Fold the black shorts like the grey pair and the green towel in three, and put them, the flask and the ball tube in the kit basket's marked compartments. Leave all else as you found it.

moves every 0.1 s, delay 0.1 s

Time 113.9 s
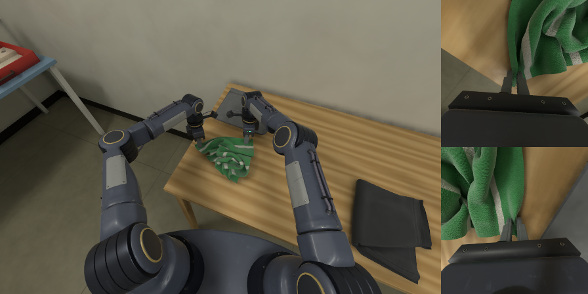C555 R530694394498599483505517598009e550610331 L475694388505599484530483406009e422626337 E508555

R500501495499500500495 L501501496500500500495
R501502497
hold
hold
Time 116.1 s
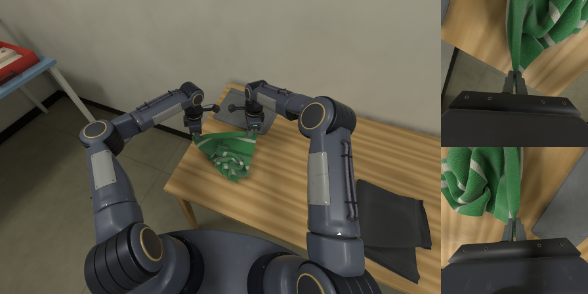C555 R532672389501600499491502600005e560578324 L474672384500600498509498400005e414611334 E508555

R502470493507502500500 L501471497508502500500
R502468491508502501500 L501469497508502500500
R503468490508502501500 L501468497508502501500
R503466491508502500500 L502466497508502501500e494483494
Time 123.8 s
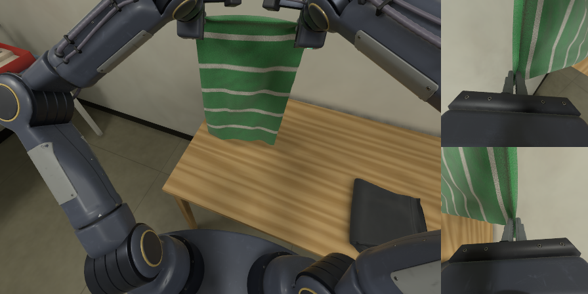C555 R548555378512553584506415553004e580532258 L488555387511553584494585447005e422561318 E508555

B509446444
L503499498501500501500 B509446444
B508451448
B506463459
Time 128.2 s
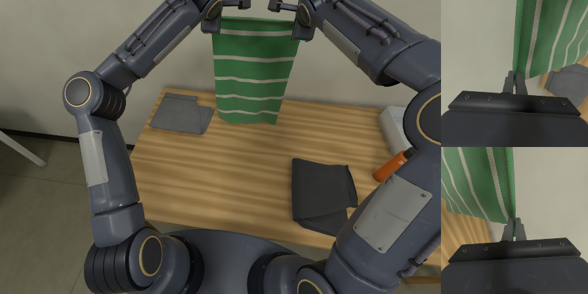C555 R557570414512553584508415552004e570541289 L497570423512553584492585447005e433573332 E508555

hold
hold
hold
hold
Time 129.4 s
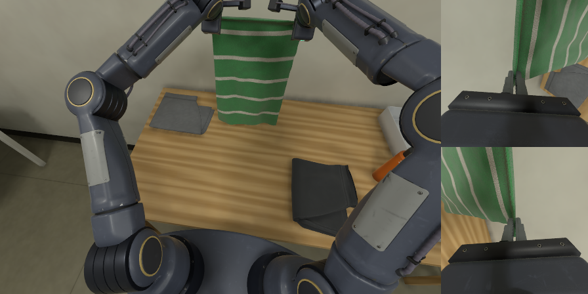C555 R557570414512553584508415552004e570541289 L497570423512553584492585447005e433573332 E508555

hold
hold
hold
hold
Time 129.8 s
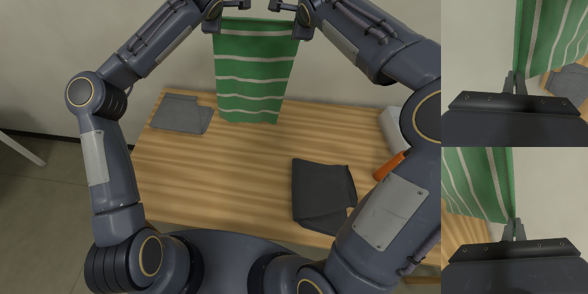C555 R557570414512553584508415552004e570541289 L497570423512553584492585447005e433573332 E508555

hold
hold
hold
hold
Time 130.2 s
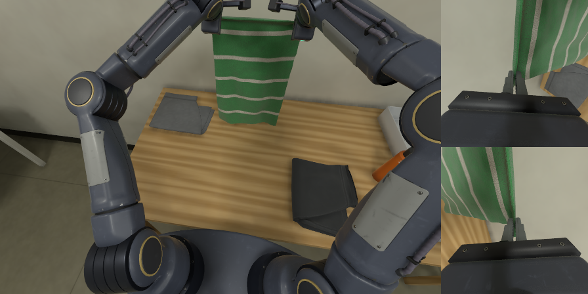C555 R557570414512553584508415552004e570541289 L497570423512553584492585447005e433573332 E508555

hold
hold
hold
hold
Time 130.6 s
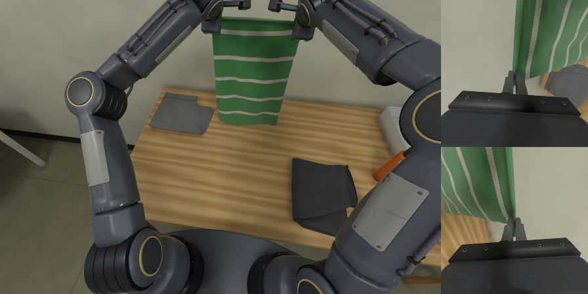C555 R557570414512553584508415552004e570541289 L497570423512553584492585447005e433573332 E508555

hold
hold
hold
hold
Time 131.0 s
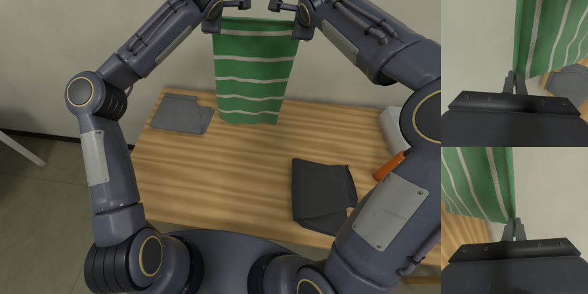C555 R557570414512553584508415552004e570541289 L497570423512553584492585447005e433573332 E508555

hold
hold
hold
R500502493499500500500 L498501494500500500500
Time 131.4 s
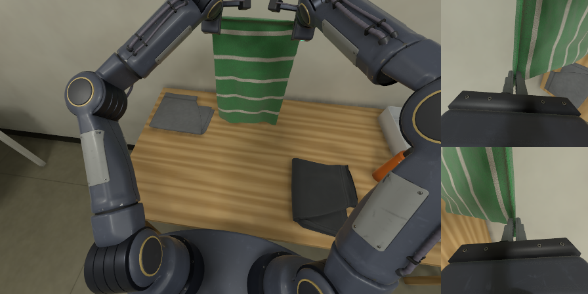C555 R557570414512553584508415552004e570541289 L497570423512553584492585447005e433573332 E508555

R499505489 L497504489499500500500
R498506486499501501500 L496506487e491504500
R498507486498501501500 L496507486498500500500
R498507486498500500500 L496508487
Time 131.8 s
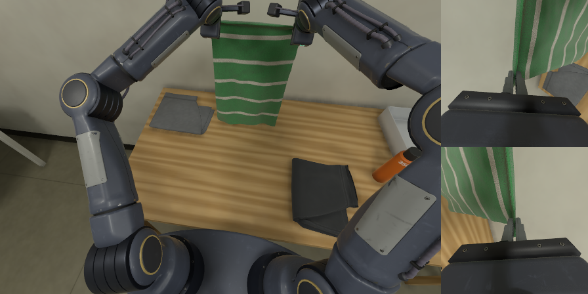C555 R556573410512555583508416554004e570539286 L497573419513555583492584446005e430574331 E508555

R499507485498500500500 L497507486498500501500
R499508484 L497508485
R498508484498500500500 L497508484498499500500
R498508483498500500500 L496508483498499500500
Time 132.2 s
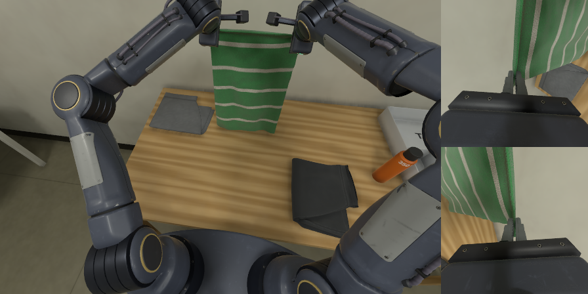C555 R556576405512557582508418556004e571537282 L496576414512556582492583444005e426573330 E508555

R498509482497501501500 L496509482497500501500e491502497
R498509481497501501500 L496509482497500501500e491503498
R497510480497500500500 L496510481497500501500e491502497
R497509479497500500500 L496510479497500501500e491500496
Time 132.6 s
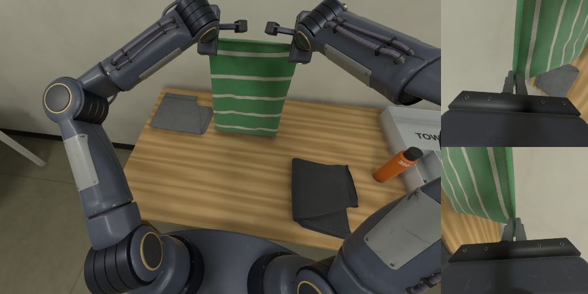C555 R555581398512560579509420559004e572536277 L495581407512560579491580441005e422574328 E508555

R497509478496500501500 L496510478496499501500
R498509477496500501500 L496510477496499500500
R498511476496500501500 L496510476496500500500
R497511475496500500500 L495511476496500501500
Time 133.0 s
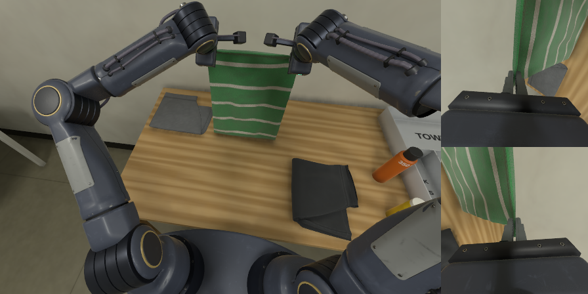C555 R553585389511564576509423563004e574534272 L494585398512563576491577437005e418573326 E508555

R496512474496501500500 L495512475496500501500e491501496
R496512474495501501500 L495512474495500501500e491503496
R497512474495500501500 L495513474495500501500e492502496
R497512474495500501500 L495513474495500501500e492500495
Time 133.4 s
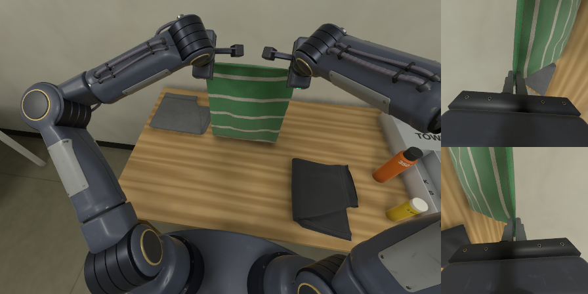C555 R552590380510569572510427568004e575533266 L492590389511568572490573433005e414573324 E508555

R497512474495500501500 L495512473495499501500e492499495
R496513473494500500500 L495513473494499502500e493500496
R497513473494500500500 L495513473494500502500
R497514474495500501500 L495513474495500501500
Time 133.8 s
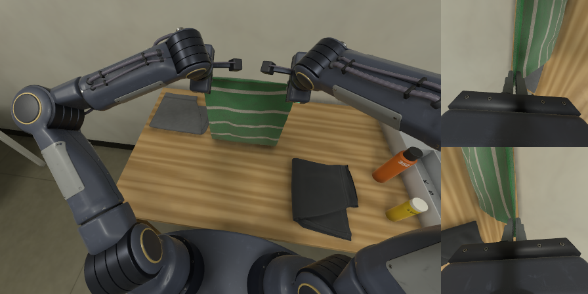C555 R550596369510574567510432573004e577532261 L491596379510573567489568427005e411574322 E508555

R497514473495500501500 L495514473495500501500
R496513474495500501500 L495513475495499501500
R497513475494501501500 L495513475494499501500e495503498
R497513476494500501500 L495513476494500502500
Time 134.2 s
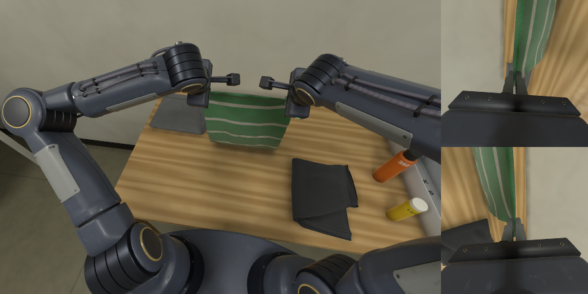C555 R549601360509578562512438577004e578532257 L489601369510578562489563423005e408574320 E508555

R497512477494500500500 L495513477493500502500
R497512478493500500500 L496512478493500501500
R497512478493500501500 L496513478494500501500
R498512479494500501500 L496513479494500502500e497504501
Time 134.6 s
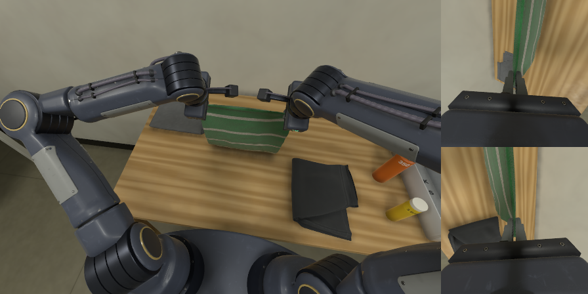C555 R548606352508583556512444582004e579532255 L488606361509583556488556418005e407574320 E508555

R498511480494500501500 L496511480494499502500
R498511481494500501500 L497511481494499501500
R498511482495500501500 L496510482495500501500
R498510483495500500500 L496510483495500501500
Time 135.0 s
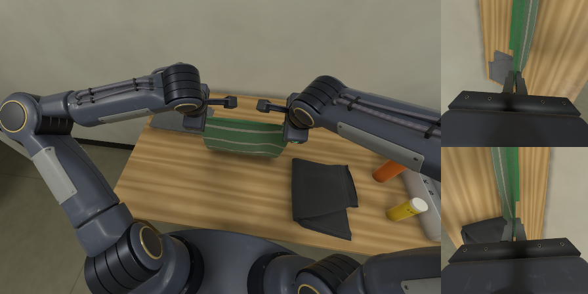C555 R547611344506587548513451586004e580532252 L487612353508587549488549414005e406575319 E508555

R498509484495501500500 L497510484495500501500
R498509485495501500500 L497510485496500501500
R499509485496500501500 L497509485496500501500e499504501
R499508486496500501500 L497508486496500502500
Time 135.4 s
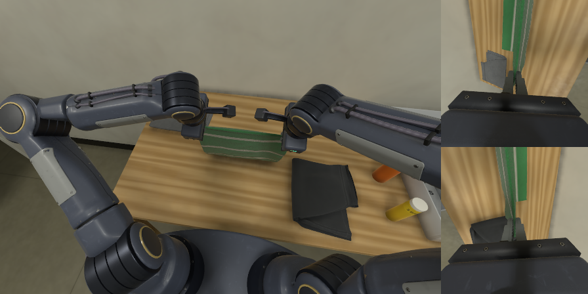C555 R546615338506590543513457589004e580532251 L486616347507590543487544411005e405576319 E508555

R499508486496500501500 L497508486496500502500
R498508487496500500500 L497508487496499501500
R498507488497500500500 L497507488496499501500
R499504492498500500500 L498504492
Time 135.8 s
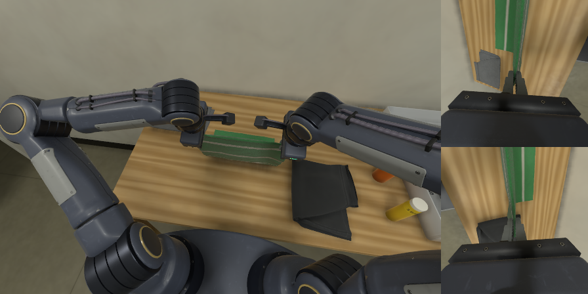C555 R545619334506592538514461591004e580532251 L485619343506592538487539409005e405577319 E508555

hold
R501500498 L499500498500500500500
hold
hold
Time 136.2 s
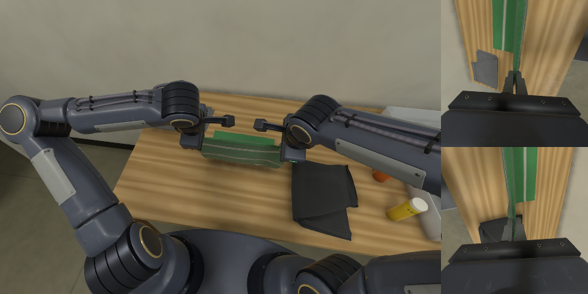C555 R545619333505592538514462591004e580532251 L485619342506592538487538408005e404577319 E508555

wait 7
R500503495498500500500 L499503496499500501500
R500507493 L499507493498500501500
R500509491497500500500 L500509492498500501500
R500509491 L499509491498500501500
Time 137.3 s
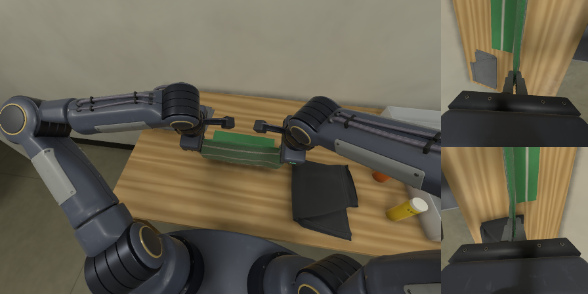C555 R545621331505593536514464592004e580532251 L485621341505593536487536408005e405577320 E508555

R499510491497500500500 L499510491497501501500e500507504
R499510491497500500500 L499510491497500500500
R499510491497501500500 L500511491497500500500
R500511491497501501500 L500511491497500501500
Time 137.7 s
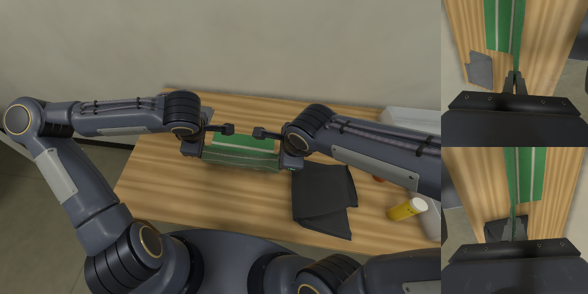C555 R545625328505595532514467593004e580532252 L485625338505594533486533407005e404579321 E508555

R500512491497500501500 L500512491497501501500
R500513491497500500500 L499512492497501501500
R499513491497500500500 L499513492497500501500
R499513491496500500500 L499513492496500501500
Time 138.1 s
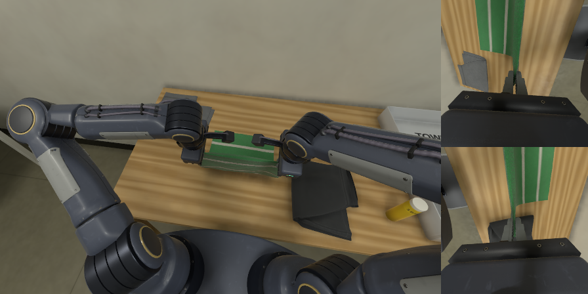C555 R544630326505596529515471595004e579532254 L485630335505596529485530406005e405581322 E508555

R499514491496500501500 L500515492496500501500e501510506
R499515492496500501500 L500515492496500501500
R500517492496501501500 L500517492496500501500
R500517492496501500500 L499517493496501500500
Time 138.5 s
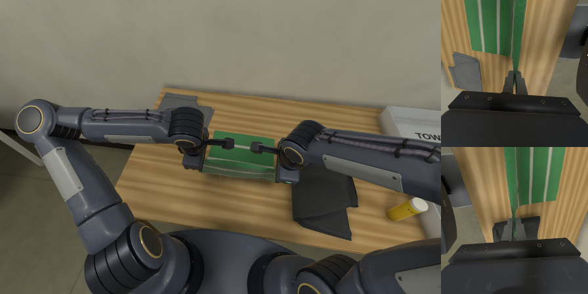C555 R544637322504597523515477596004e578532258 L485637332503597523485524404005e405584324 E508555

R499519492496500500500 L499518493496501500500
R499520492496500501500 L499519494496500501500e500513506
R499520492496501501500 L499521494496500501500e502515507
R499522492496501501500 L499522494496501501500
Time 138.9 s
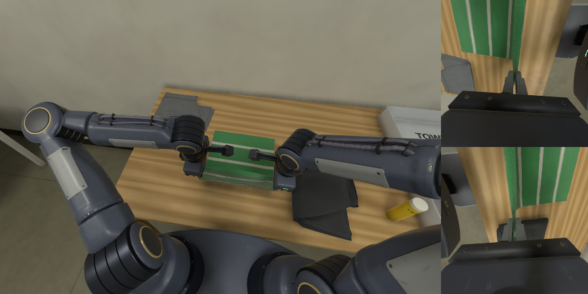C555 R544645319503598517516483597004e576533266 L484645329503598517484518403005e405590326 E508555

R499522493496500501500 L499522494496501501500
R500523494495500501500 L499522495495501501500
R500521495495501501500 L500521496495500501500
R500521496496501501500 L500521497496500501500e501517505
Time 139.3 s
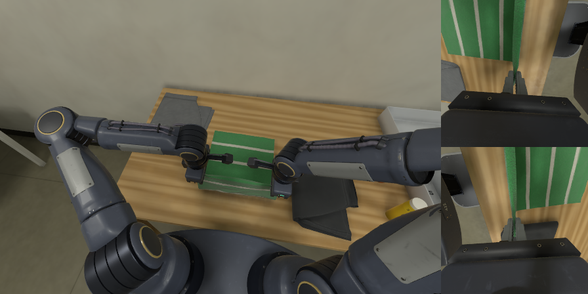C555 R543655317502599510517489598004e573535276 L484655328502599511483511402005e406595328 E508555

R501519498497500500500 L500519499497501501500
R501517502497500500500 L500517502497501501500
R502514508 L502514508498500500500
R503514513498500500500 L503514514
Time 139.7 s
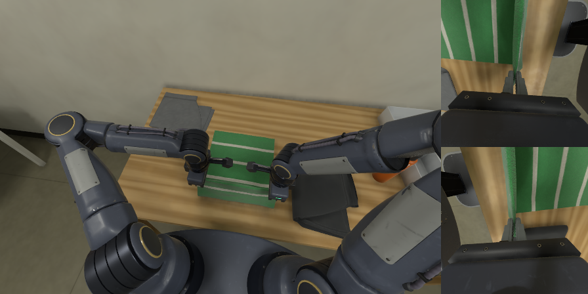C555 R543663317502600506518494598004e571539284 L484663328501600506482506402005e406601329 E508555

R504513518 L503513518499500500500e502512503
R505512520499500501500 L504512520498500501500e504512505
R505512520499500501500 L504511520e505510505
R504512518 L504512519e507508505
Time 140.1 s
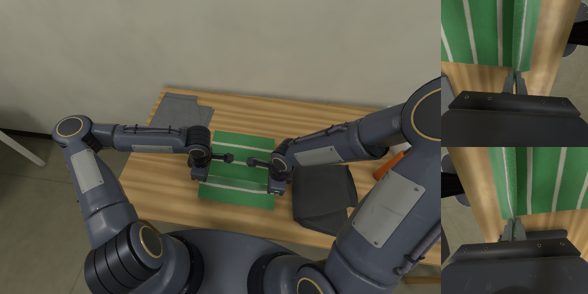C555 R545668325501600504518496598004e572543293 L486668336501600504482504402005e408605331 E508555

R503513515499500500500 L503513516500500500500e503510503
R503512514e498512517 L503512514499500500500
R503512513499500500500 L503511512
R503511512 L503511512
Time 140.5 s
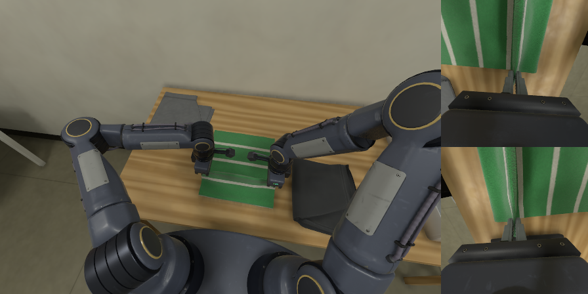C555 R546674332501600502517498598004e571548300 L487674343500600503482503402005e410608332 E508555

R503512510 L502512511
R503511510 L502511511499500500500
R503511510499500500500 L502510510e505510504
R502511510 L502510509e505511502
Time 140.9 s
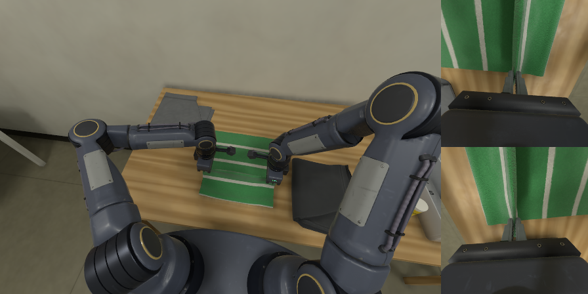C555 R547679337501600502517498598004e571553305 L488679348500600501482502402005e412612334 E508555

R502510509 L502510509
R502509508 L502510508
R502509507 L502509507499500501500
R502509508 L501508508
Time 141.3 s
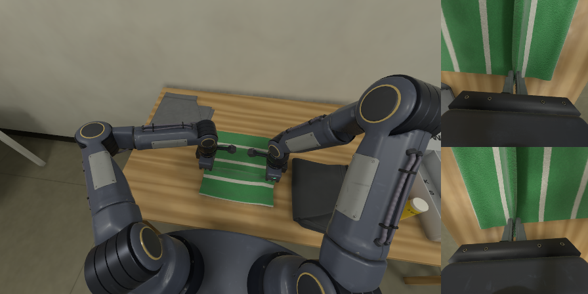C555 R548683341500600501517499598004e571557309 L489683352500600501482501402005e413615334 E508555

R502508507499500500500 L502508508
R502508507 L502508507
R502508506 L501508506
R502508505 L501507505
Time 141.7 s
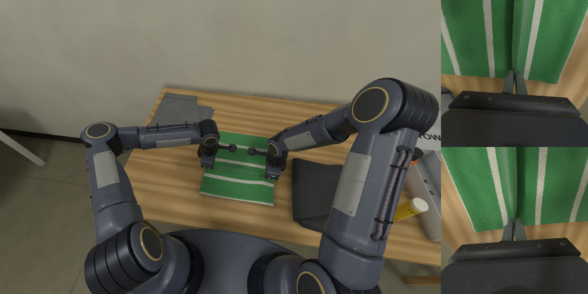C555 R549687344500600500517500598004e571561312 L489687355499600500482500402005e415616335 E508555

R501504503 L501504503499500500500
hold
R500499499 L500500499
hold
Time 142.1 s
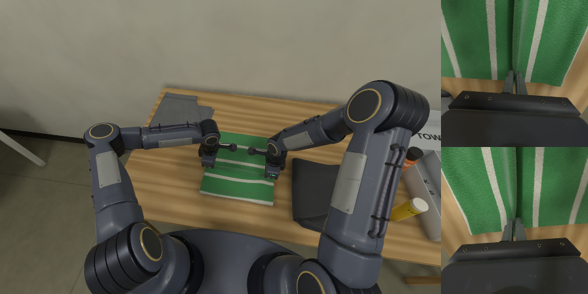C555 R549689345500600500517500598004e571562313 L490689357500600500482500402005e416617336 E508555

hold
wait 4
R500500499499500500500
hold
hold
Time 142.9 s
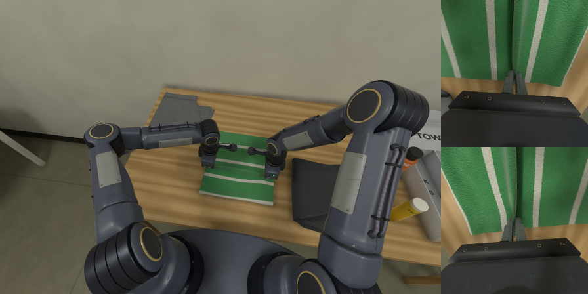C555 R549689345500600499517501598004e572563313 L490689357500600500482500402005e416617336 E508555

hold
R501499500501500500540 L500499499500500500540
R501500500501500500540 L500500500500500500540
R500500499500500500540 L500500500500500500540
R500501499499500500540 L500501500500500500540
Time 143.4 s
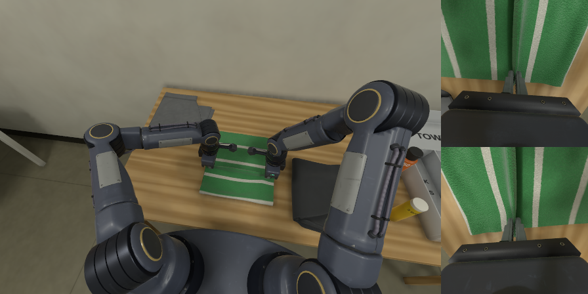C555 R549689346500600500517500598004e571563313 L490689357500600500482500402005e416617336 E508555

R500501500500501500540 L500501500501500500540e498504499
R500501500500501501533 L500501500501500500533e498504499
Le501504500
L500500500500500500500
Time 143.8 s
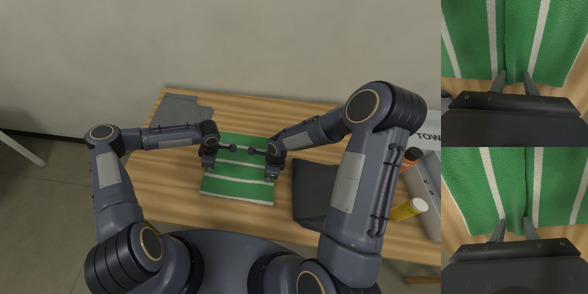C555 R549690346500600499518501598045e572563313 L490690357500600500482500402046e416618335 E508555

R500500500
hold
hold
hold
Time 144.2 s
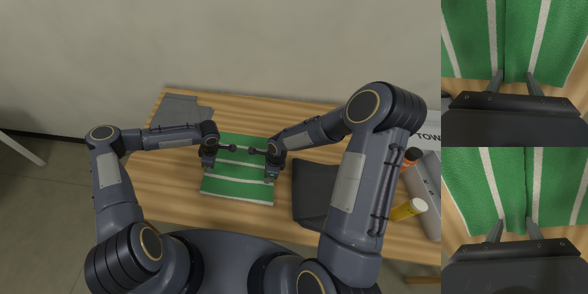C555 R549690346500600499518501598050e572564314 L490690357500600500482500402050e415619335 E508555

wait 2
R501499505 L501499505
R502499511 L502499510
R503500514 L503499514
R503500515501500500500 L503500515
R503499517 L504499517
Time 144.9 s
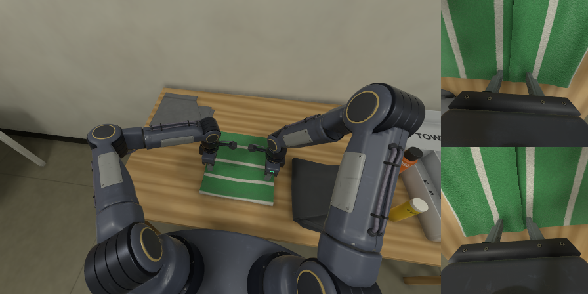C555 R550690351500600499518501598050e573566315 L490690362500600500482500402050e418619336 E508555

R503498519 L504499519
R504499521 L504499521e510503504
R504499523 L504499523e511505504
R504498525 L504499525500500500500e516504506
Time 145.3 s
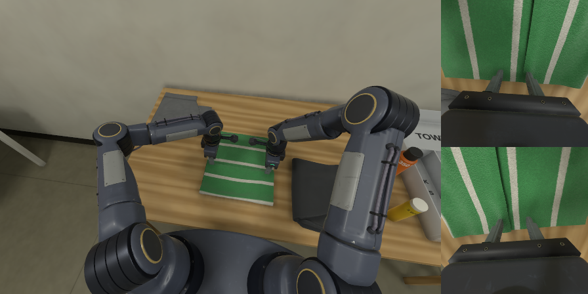C555 R551690360500600500518500598050e575570317 L492690371500600500482500402050e422619338 E508555

R504498526500500500500 L505498526499500500500e517500506
R505499527499500500500 L505498527e520501507
R504499527498499500500 L506498527499500500500e521503506
R505498527 L505498527498500500500
